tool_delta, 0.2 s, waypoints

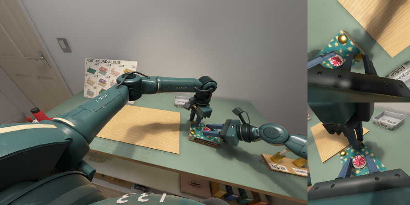R 258 395 323, -60 56 56, 68 -1 74, 40. L 211 395 375, 0 100 0, -29 0 96, 31. Base. Head 29 36. Camera 453, 0 59 81, 100 0 0

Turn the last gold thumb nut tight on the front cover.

R500500500500500500490 L500500500500500496500 B500500500
